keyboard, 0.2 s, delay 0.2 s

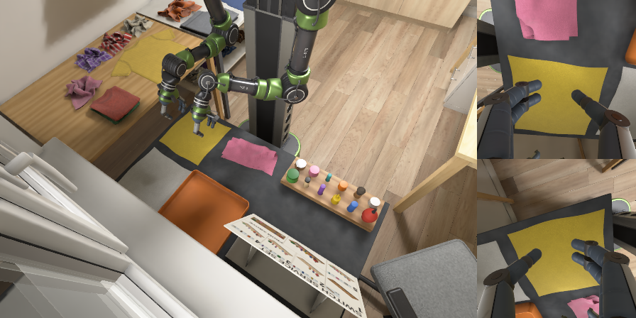R -351 898 807, 0 100 0, 71 0 70, 46, tips 0 -32 146, 12 31 146, -12 31 147. L -203 898 703, 0 100 0, -57 0 -83, 46, tips 0 32 145, 12 -31 147, -12 -31 146. Base. Camera 1000, -6 85 52, 100 7 0

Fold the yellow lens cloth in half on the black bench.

R> a1 f19 L> f19 x1
